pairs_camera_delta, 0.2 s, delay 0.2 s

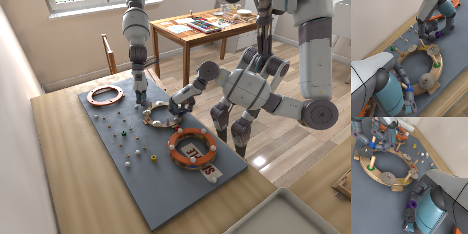R -169 -75 1109, 1 78 63, 0 63 -78, 5, tips 24 39 132, 27 76 134, 9 54 89. L 27 -12 1008, -1 78 63, 94 -20 27, 6, tips 24 -39 133, 27 -75 136, 9 -56 78. Base. Camera 1428, -1 -76 -64

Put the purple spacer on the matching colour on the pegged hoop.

R: position x=+0 y=-1 z=+1 rotation rx=+0.1 ry=+0.0 rz=+0.0 grip=-5 thumb thumb_x=+1 thumb_y=+4 thumb_z=-1 index index_x=+0 index_y=-3 index_z=-1 middle middle_x=+0 middle_y=+0 middle_z=-6 | L: position x=+0 y=-8 z=-8 rotation rx=+0.0 ry=+0.6 rz=+0.5 grip=+3 thumb thumb_x=+0 thumb_y=+3 thumb_z=+0 index index_x=+0 index_y=-3 index_z=+0 middle middle_x=+0 middle_y=+0 middle_z=+0 | base forward=+0 left=+0 turn_left=+0.0
